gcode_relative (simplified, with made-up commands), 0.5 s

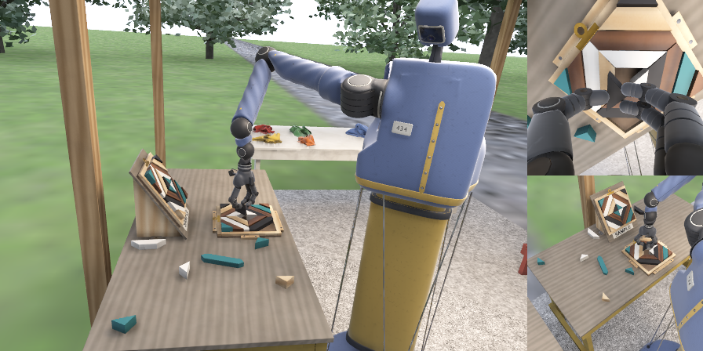R 182 -660 933, 1 0 -100, -98 19 -1, 16, tips 0 -21 159, 15 18 160, -15 18 160. Base. Camera 1479 119 1659, -83 -44 -35, -49 87 6

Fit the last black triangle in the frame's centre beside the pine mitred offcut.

G91 G1 X-10.9 Y1.7 Z-13.4 A0.3 B0.3 C2.5 S1.5
M100 (thumb) 0.0 -1.0 0.0
M100 (index) 0.0 1.4 0.5
M100 (middle) 0.0 0.9 0.5
